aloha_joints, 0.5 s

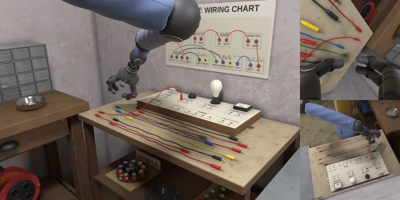R joints 65 36 -86 89 -45 2 24, 819 -3 105, 11 62 -78, -39 75 54, 28, tips 0 -26 159, 15 24 161, -15 25 161. Torso joints 914. Base. Camera -95 -907 496, 75 58 -32, 60 -80 -4
[1.139, 0.631, -1.505, 1.558, -0.787, 0.029, 0.421, 0.19, 0.000, -0.026, 0.159, 0.015, 0.024, 0.161, -0.015, 0.025, 0.161, 0.914, 0.000, 0.000, 0.000]

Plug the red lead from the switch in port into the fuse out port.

[1.327, 0.423, -1.726, 1.459, -0.999, 0.083, -0.025, 0.18, 0.000, -0.026, 0.159, 0.015, 0.024, 0.161, -0.015, 0.026, 0.161, 0.914, 0.000, 0.000, 0.000]
